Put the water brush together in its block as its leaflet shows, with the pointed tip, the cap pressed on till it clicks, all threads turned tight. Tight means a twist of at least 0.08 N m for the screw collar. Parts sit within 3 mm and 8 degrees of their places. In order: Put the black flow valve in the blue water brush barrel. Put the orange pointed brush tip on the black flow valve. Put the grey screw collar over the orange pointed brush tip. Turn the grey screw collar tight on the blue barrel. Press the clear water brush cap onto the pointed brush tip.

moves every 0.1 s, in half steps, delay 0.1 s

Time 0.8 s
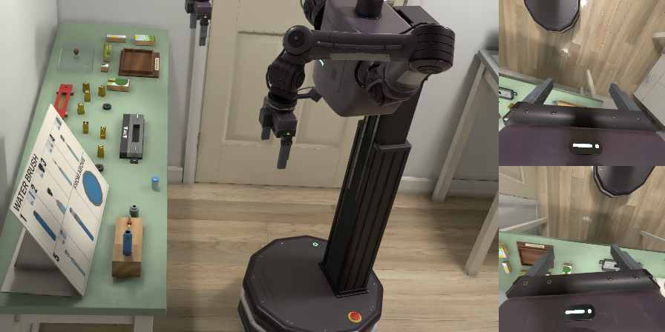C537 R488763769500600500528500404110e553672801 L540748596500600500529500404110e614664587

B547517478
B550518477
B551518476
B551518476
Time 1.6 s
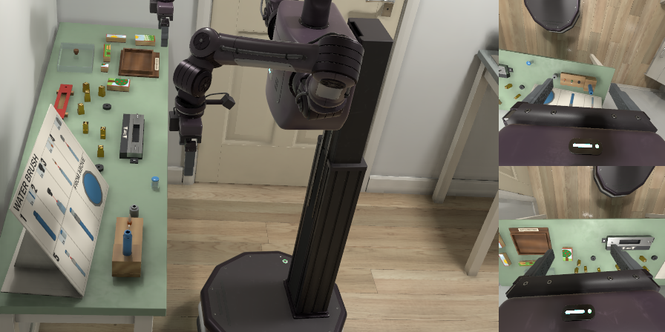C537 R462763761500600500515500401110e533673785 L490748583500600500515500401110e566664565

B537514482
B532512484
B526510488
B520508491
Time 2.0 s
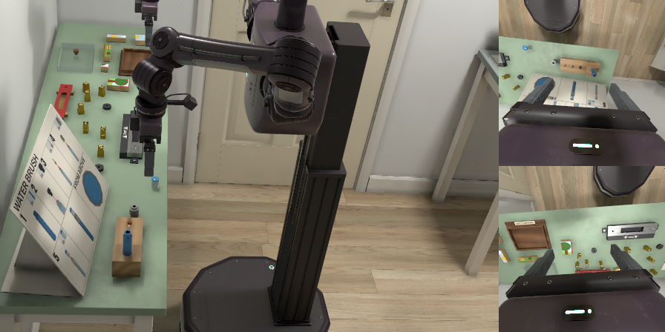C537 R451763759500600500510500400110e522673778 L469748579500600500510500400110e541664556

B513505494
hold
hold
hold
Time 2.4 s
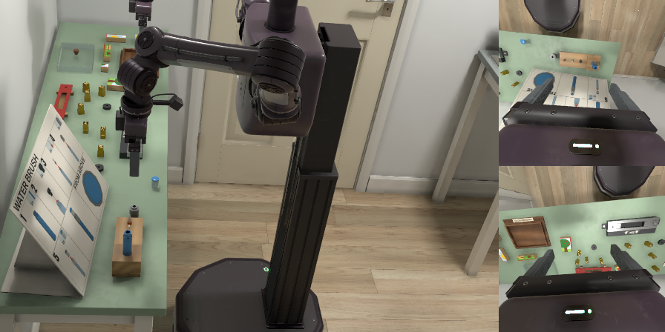C537 R449763758500600500509500400110e520673777 L465748578500600500509500400110e537664555

hold
hold
hold
hold
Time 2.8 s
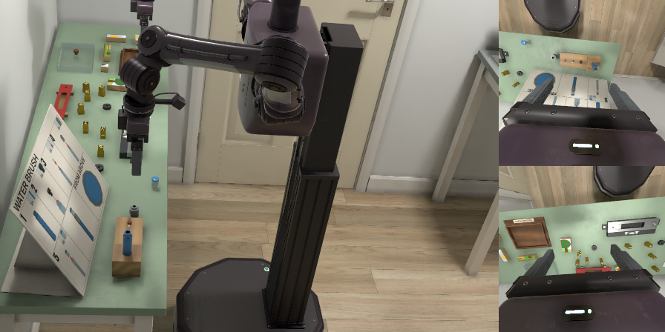C537 R449763758500600500509500400110e520673777 L465748579500600500509500400110e537664555

hold
hold
L503514499500514500460
L500534500500530500460
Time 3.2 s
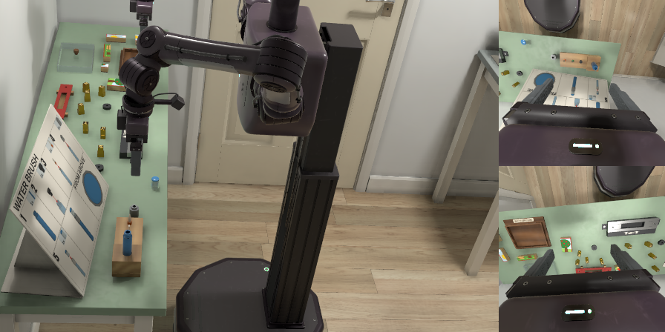C537 R449763758500600500509500400110e520673777 L465749579500600500504500400110e536664555

L498554499500544500460
L498566499500554500460
L498572499500558500460e469524486
L498572499502560501460e467532481
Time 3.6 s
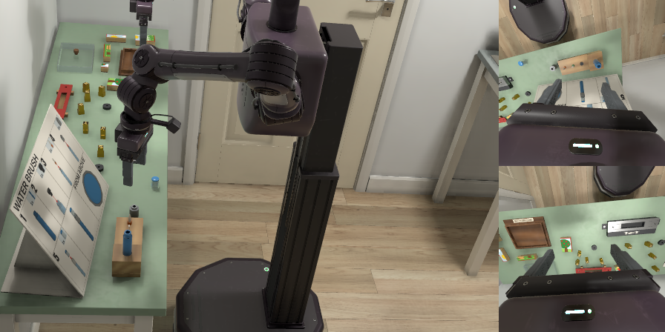C537 R449763758500600500509500400110e520673777 L464763579501600500466500406070e531668553

L500572500501562503460e466526487
L500572500499560502471
L500572500500560500500
L498570499500560500500
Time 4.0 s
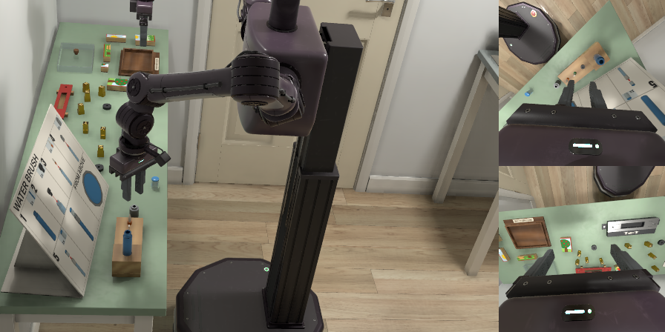C537 R449763758500600500509500400110e520672777 L464778579500600500431500428028e525671551

L498572499501558503500e461536493
L498574499501554503500e460542490
L499570497500540500500e456532502
L501562498500528500500
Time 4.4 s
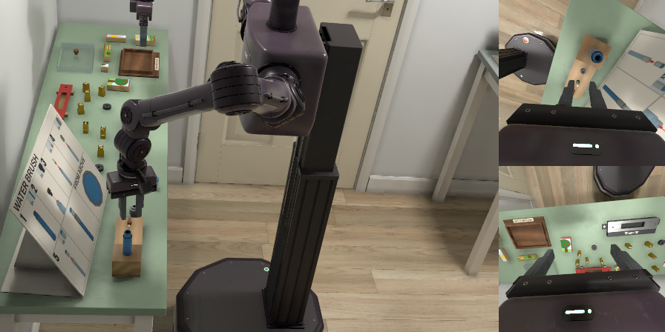C537 R449763758500600500509500400110e520673777 L463795579500600500407500463028e517678550

L502550501501516503500
L502540501499508502500
L503530499
L503520499
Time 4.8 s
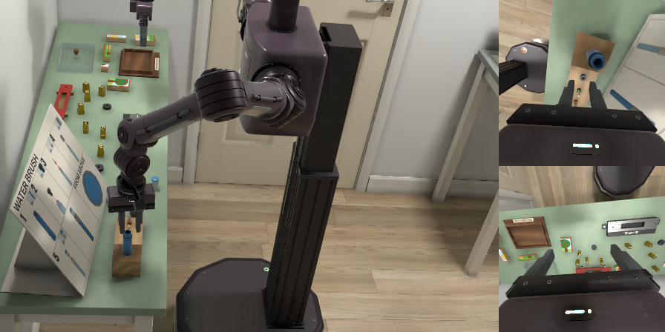C537 R449763758500600500509500400110e520673777 L463806579500600499403500474028e510683551

L503508499
hold
hold
hold
hold
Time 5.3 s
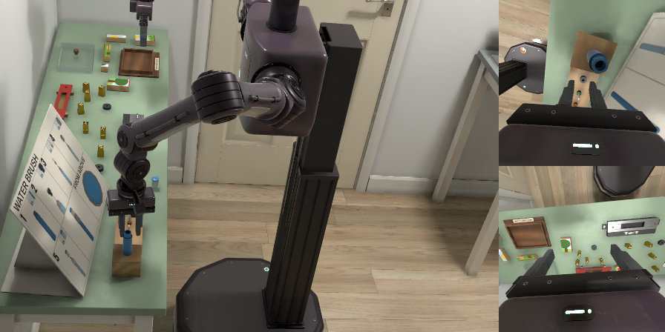C537 R449763758500600500509500400110e520673777 L463807579500600499403500474028e508684552

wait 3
L503498499
hold
hold
L499514502
L496528503
L497534501
L498534499
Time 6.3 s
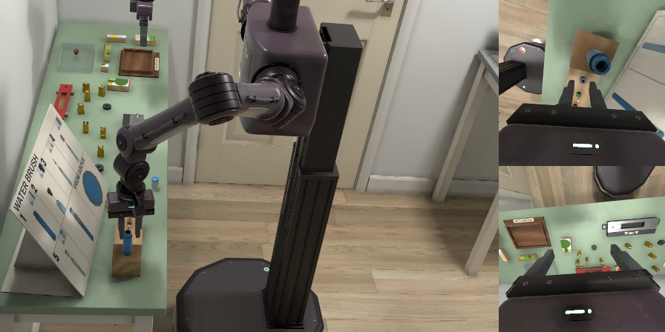C537 R449763758500600500509500400110e520673777 L462812579500600500403500474028e505687552

L502526501
L502516501
hold
L503502499
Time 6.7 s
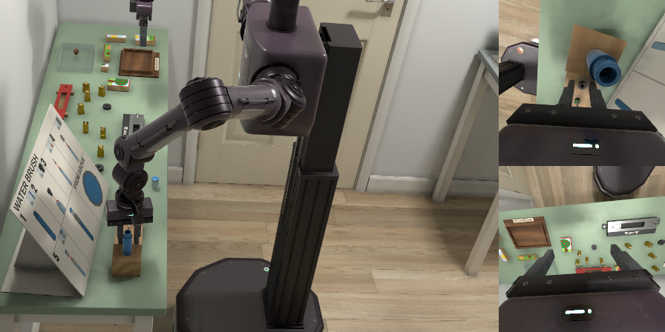C537 R449763758500600500509500400110e520673777 L462817579500600499403500474028e503689553

L503500499502500501472
hold
L502498501500500500500
hold
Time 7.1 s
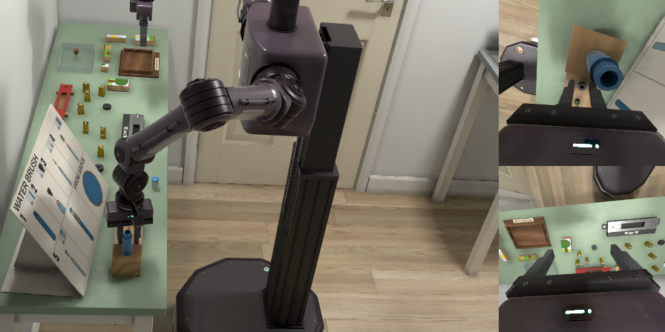C537 R449763758500600500509500400110e520673777 L462817579500600500403500474028e503690552

hold
hold
hold
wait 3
L503488499
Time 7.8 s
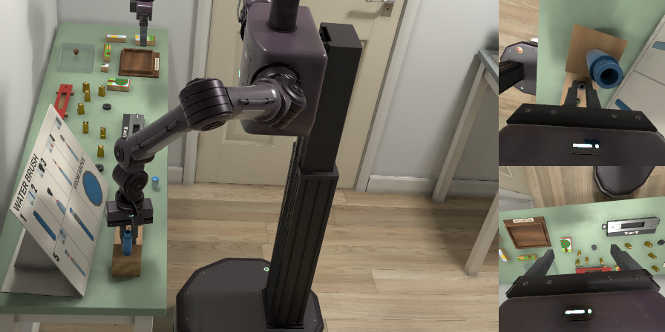C537 R449763758500600500509500400110e520673777 L462817579500600500403500474015e503689553

L503474499
L501456498
L501440498
L503422499
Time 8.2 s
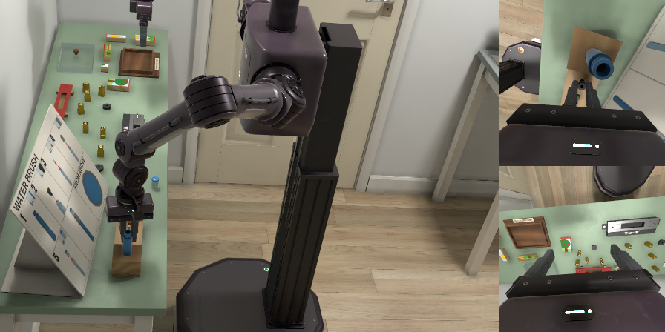C537 R449763758500600500509500400110e520673777 L462811579500600500403500474015e506686552

L503410499e545466492
L502410492e549480485
L505420482
L505444464
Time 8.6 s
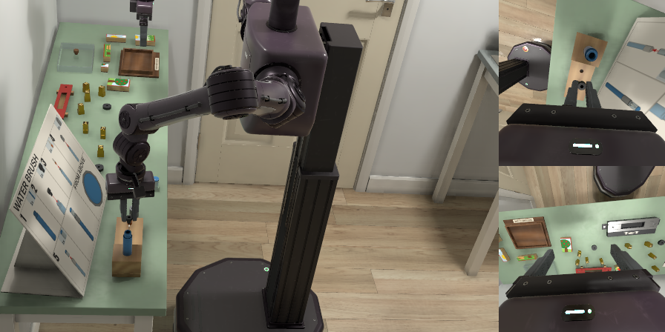C537 R449763758500600500509500400110e520673777 L462791578499600500403499474015e519679548

L506468449
L506486449
L504498457
L503502468
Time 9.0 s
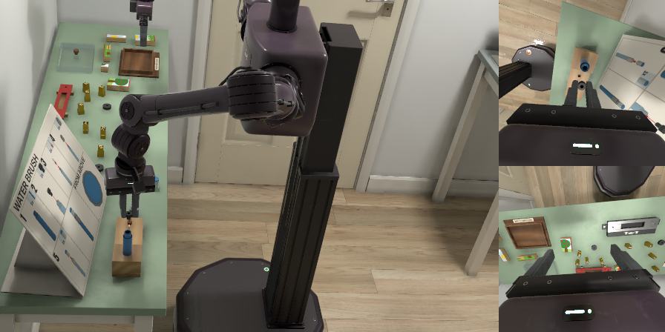C537 R449763758500600500509500400110e520673777 L463784569500600500403500474015e525678546

L505500478
hold
hold
L503500499
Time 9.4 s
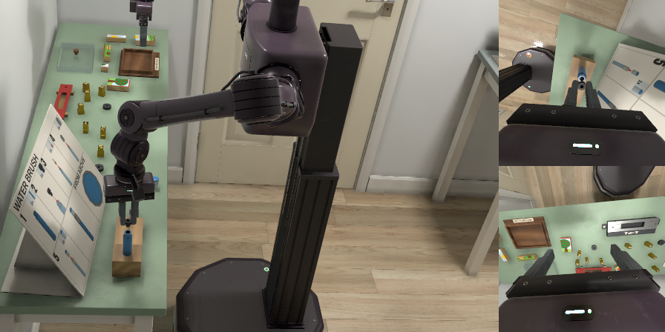C537 R449763758500600500509500400110e520673777 L463785564500600500403500474015e527679545

hold
hold
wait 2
L502510501
L503520499
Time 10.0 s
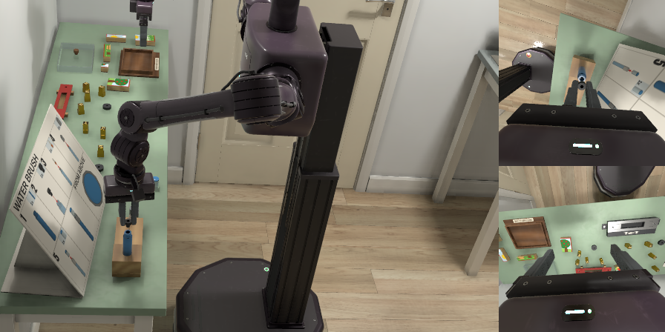C537 R449763758500600500509500400110e520673777 L463785564500600500403500474015e527679545

L501520498
L503516499
L502512501
L504512500
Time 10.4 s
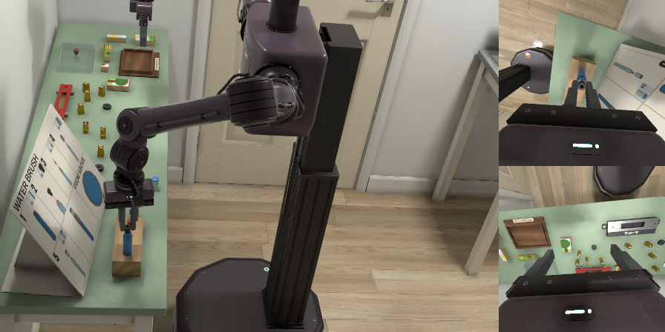C537 R449763758500600500509500400110e520673777 L463789564500600500403500474015e525681545

L503512499
L502510501
L502506501
hold
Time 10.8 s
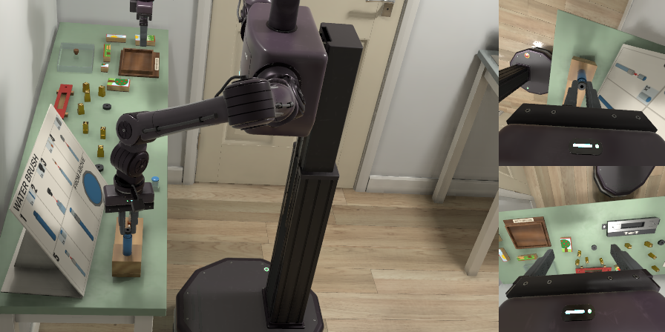C537 R449763758500600500509500400110e520673777 L463792564500600500403500474015e524682545

hold
L503500499500500500510
hold
hold
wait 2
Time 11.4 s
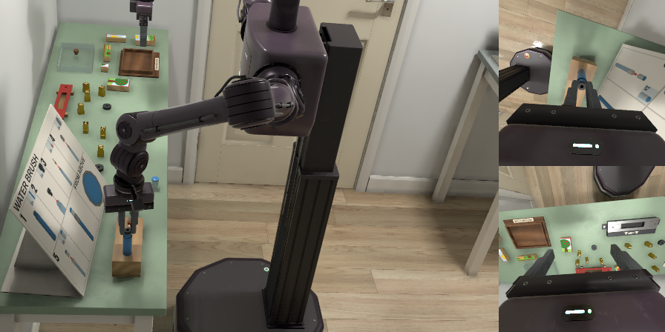C537 R449763758500600500509500400110e520673777 L463792564500600500403500474023e524682545

hold
L502490501
L502474501
L501474521
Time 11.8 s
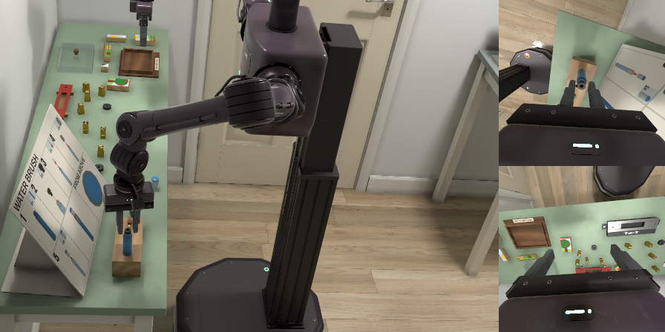C537 R449763758500600500509500400110e520673777 L463791564500600500403500474025e524681545

L498490551
L497510575
L493522587
L493528591
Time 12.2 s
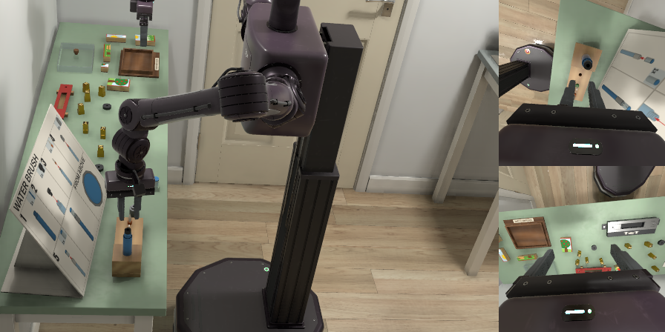C537 R449763758500600500509500400110e520673777 L462790576500600500403500474025e520679548

L494528585
L498530573e444526521
L498534560e450534515
L499538540
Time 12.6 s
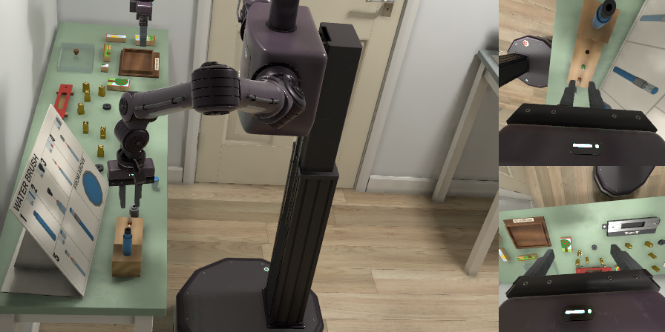C537 R449763759500600500509500400110e520673777 L460797595500600499403500474025e507682554

L501538521
L500532509
L501524503
L503516499
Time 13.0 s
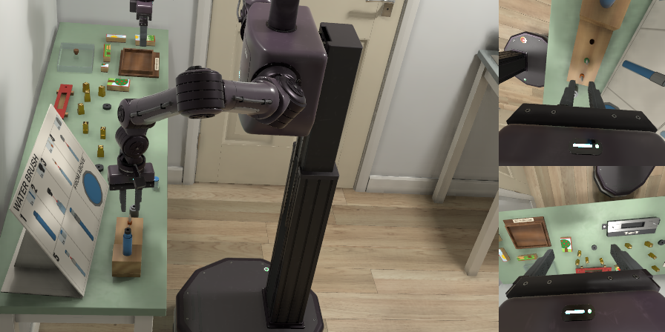C537 R449763758500600500509500400110e520673777 L460805599500600500403500474025e499686557

hold
hold
hold
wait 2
L501514498
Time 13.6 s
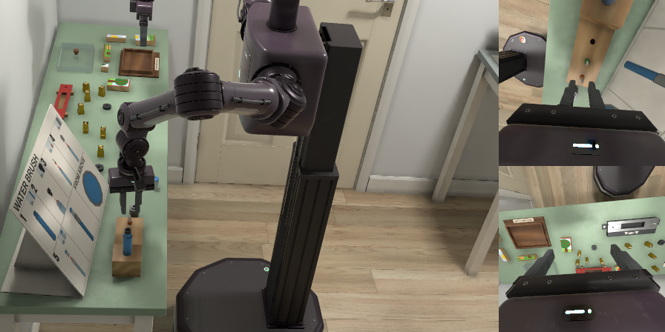C537 R449763758500600500509500400110e520673777 L460807599500600500403500474025e498688557

L501530498
L503538499
L502536501
L503528499
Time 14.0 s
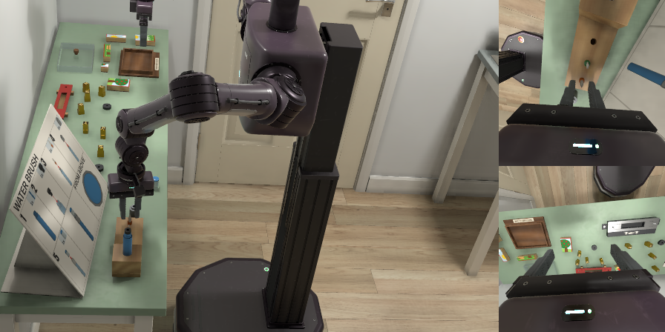C537 R449763758500600500509500400110e520673777 L460812599500600500403500474025e496691558

L501518498
L503508499
hold
hold
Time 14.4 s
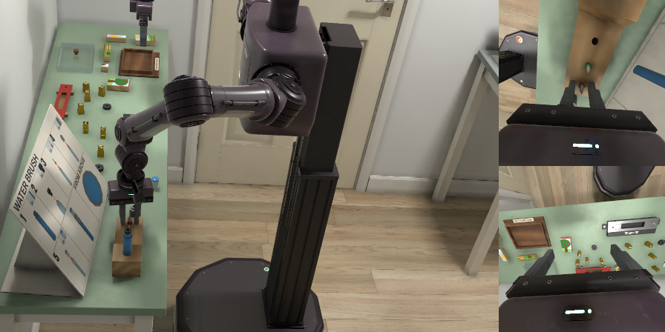C537 R449763758500600500509500400110e520673777 L460817599500600500403500474025e494693559

L501498498500500500475
hold
hold
hold
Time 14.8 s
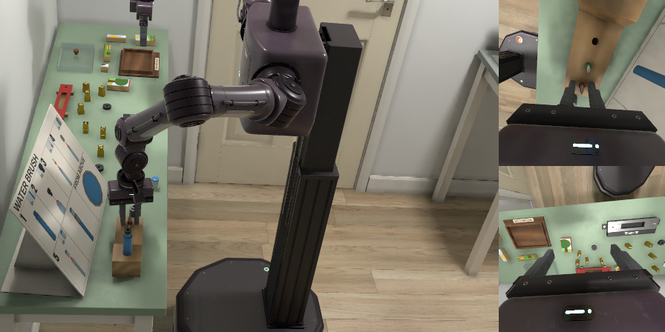C537 R449763758500600500509500400110e520673777 L460817599500600500403500474025e494693559

hold
hold
L503500499
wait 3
L503488499
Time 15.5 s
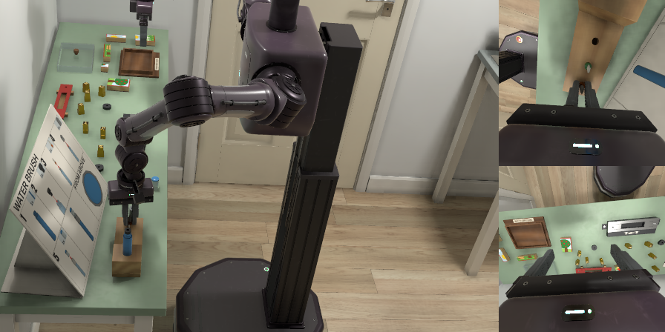C537 R449763758500600500509500400110e520673777 L460817599500600500403500474011e494693559

L503472499
R503498499 L502452496
L501434494
L505418482
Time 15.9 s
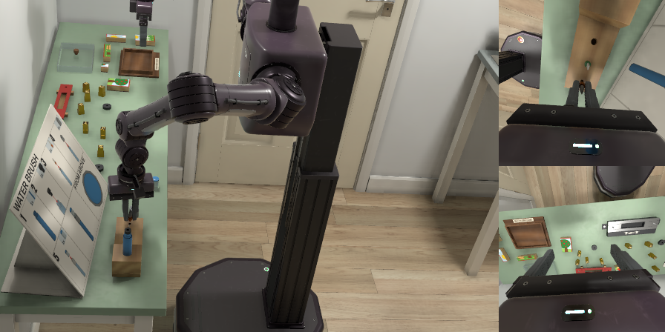C537 R449763758500600500509500400110e520673777 L460811599500600500403500474011e496690558

L506410467
L506412454
L507420443
L507442429
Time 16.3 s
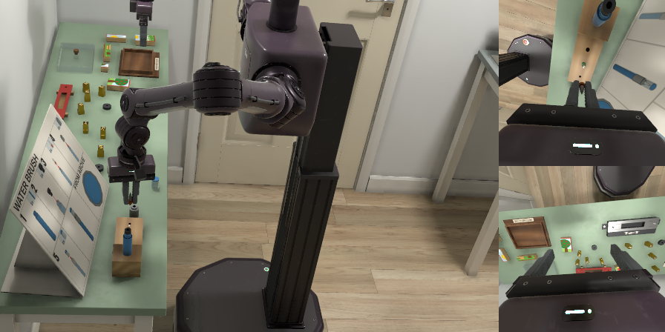C537 R449763759500600500509500400110e520673777 L461790591500600500403500474011e514679551

L507464420
L506484422
L507498429e530518477
L506502440
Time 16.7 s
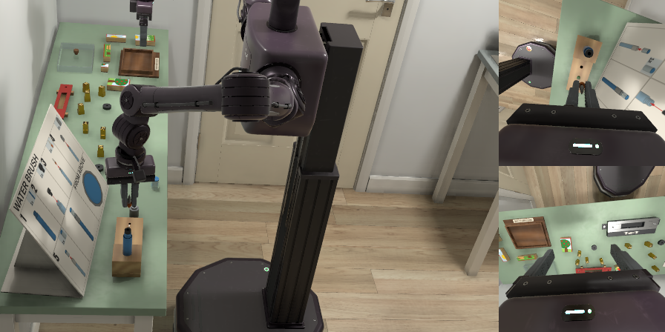C537 R449763758500600500509500400110e520673777 L462783576500600500403500474011e522680546

L507502452
L506502467
L505502478
hold
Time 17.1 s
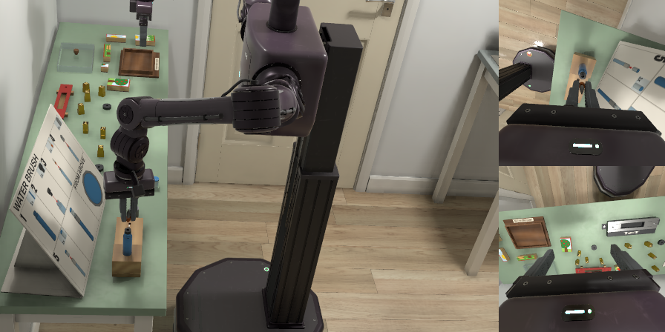C537 R449763758500600500509500400110e520673777 L463784565500600500403500474011e527683543

L502498496
hold
hold
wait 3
L504508502
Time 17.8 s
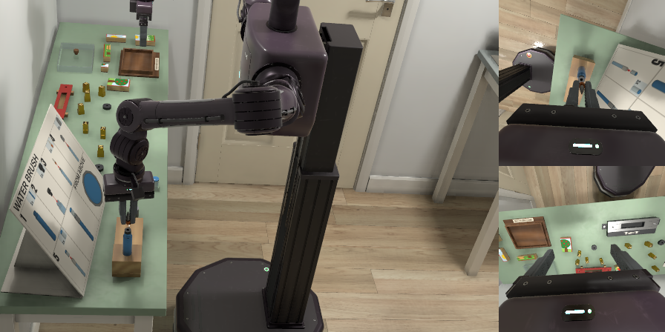C537 R449763758500600500509500400110e520673777 L463784564500600500403500474011e528683543

L504518502
L503518499
L503514499
L502512501
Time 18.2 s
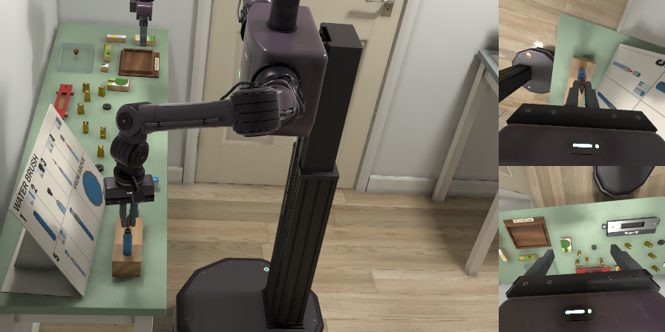C537 R449763758500600500509500400110e520673777 L463787564500600500403500474011e526684542

L502510501
L503508499
L503508499
hold
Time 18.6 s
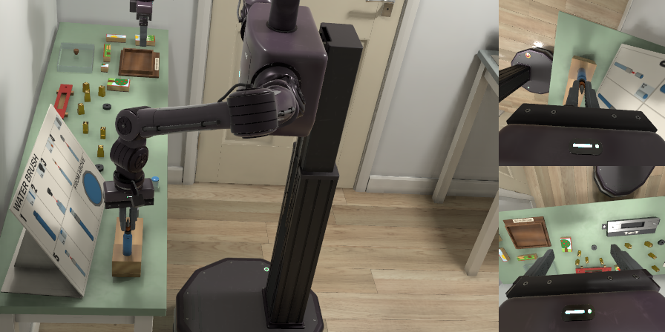C537 R449763758500600500509500400110e520673777 L463789564500600500403500474011e526685542

hold
hold
R501508489500488509460 L503500499500500500519
R502516479497474519460
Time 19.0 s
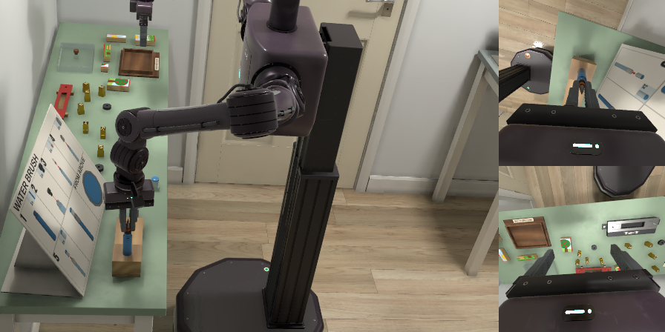C537 R449763758499600500510500401110e520673777 L463790564500600500403500474011e525685542

R501520471494468524460
R500522469493464526460
R501522467491462527460 L502500501
R500524464488462528466e543548529
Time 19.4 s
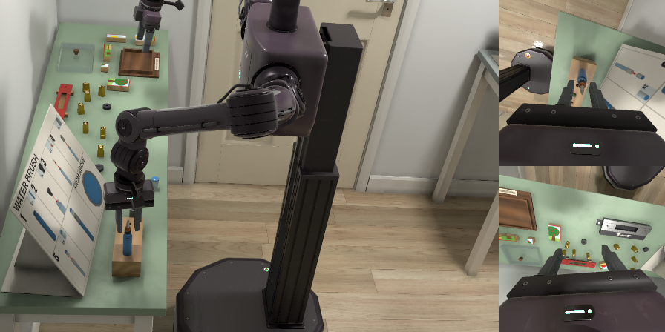C537 R449769751480597491539500408070e530683786 L463790564500600500403500474030e525685542

R501524460486460527500e542534519
R504522457484460526500
R505524455482460522500
R506524454481458519500 L503496499
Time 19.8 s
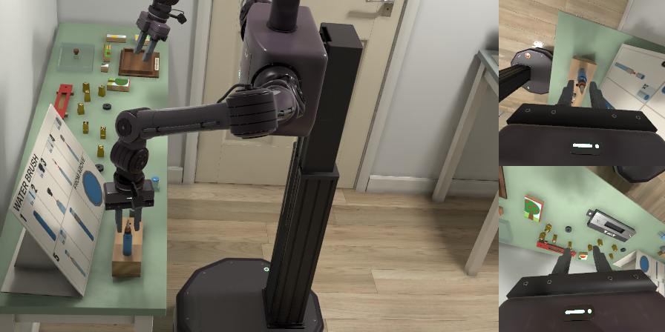C537 R449774741467590471565500424042e539689789 L463790564500600500403500474030e525685542

R509526448482456518500 L502482501
R512526441486456513500 L502466501
R514526433492460507500 L503448499
R515524431497464501500 L503442499
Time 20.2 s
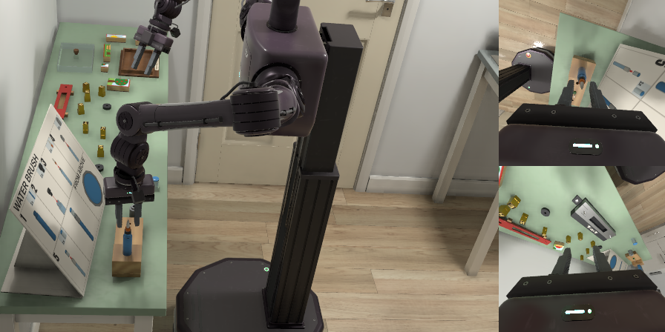C537 R450780728472583452587500450042e535695791 L463783564500600500403500474030e528683543

R512520441505472496500 L503452499
R510514454509482496500 L503468499
R510510460511486497500 L500474500
R512510463513488496500 L503478499
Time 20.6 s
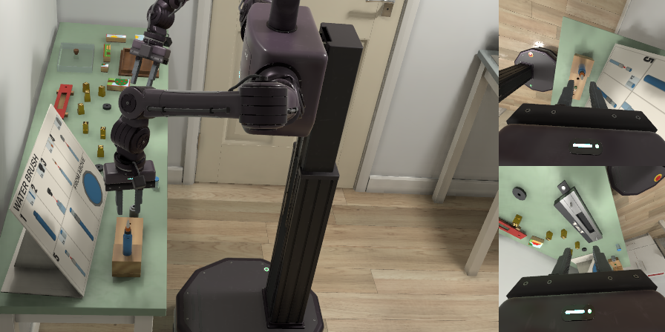C537 R452784717481585452593500464042e527710793 L463775564500600500404500474030e530681543

R510508467514490494500e435624469 L503484499
R509506466516492495500e431562469 L503490499
R508506463516492495500e431520473 L503492499
R509504464516492495500e433492477 L503492499
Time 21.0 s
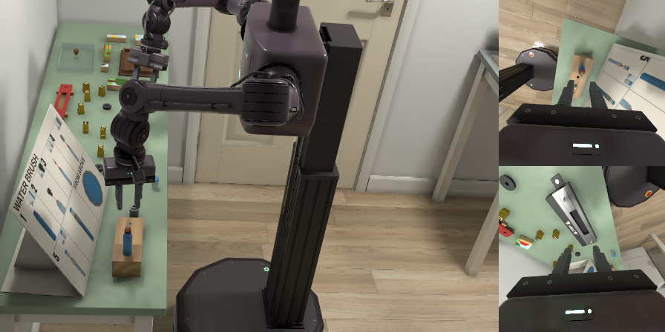C537 R454786709488591460596500471042e515735789 L463772564500600500404500474030e531679544

R508504468515492497500e437470479
R508506468515492497500e438462477
R508506468517492498500e432462467
R507506465518492496500e430458461
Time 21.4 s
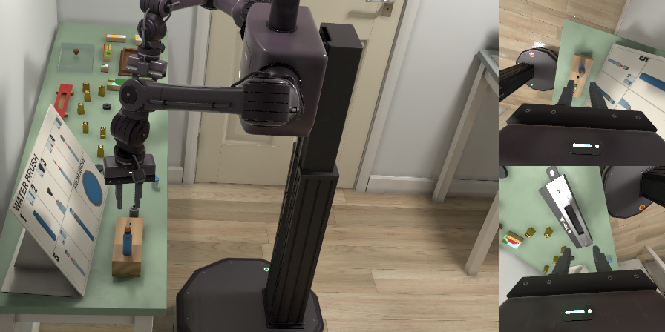C537 R455788701494596472598500479042e497728782 L463771564500600500403500474030e531679544

R508506459521492495500e418448444
R510506455522490496500e414448431
R510506460522490498500e427450428 Le495498502
R509506466519492498500e444454430
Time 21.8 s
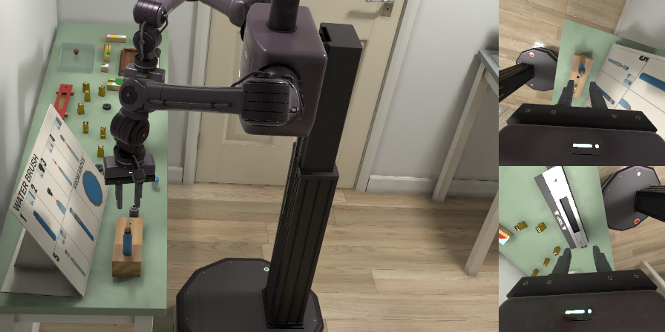C537 R456789692498599486599500485042e484719772 L463771564500600500403500474030e531679544

R508504472517492498500e453462438
R505502478513494497500e465474446
R504502484509496500500e476480456
R504502488506496501500e483492471
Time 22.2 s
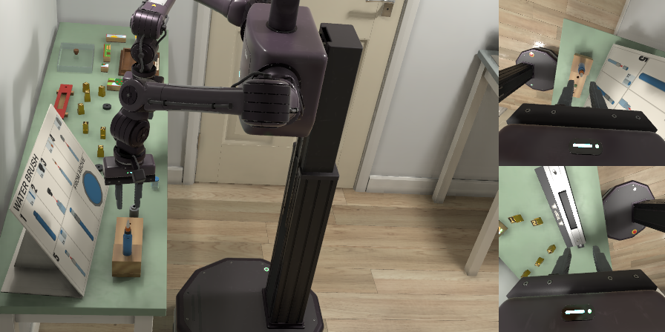C537 R457790686500600498599500490042e473711759 L463772564500600500403500474030e532679544

Re492498485
hold
hold
hold
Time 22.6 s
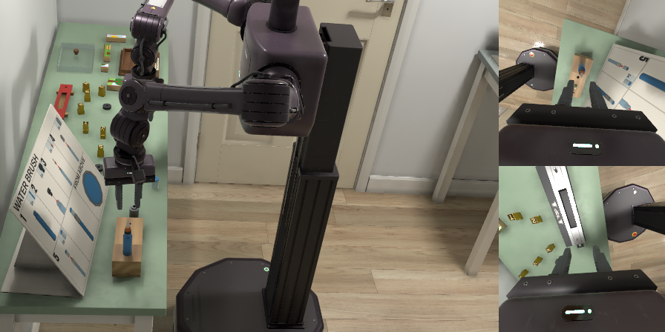C537 R457791685500600500600500491042e471709755 L463772564500600500403500474030e531679544

R504500502
L503496504
R504498502
hold
hold
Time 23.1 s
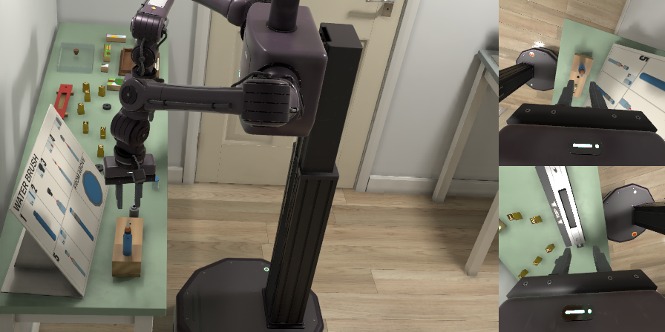C537 R457791685500600500600500491042e471709755 L463771564500600500403500474030e532679544

hold
B500505503
B500515508
B500527514
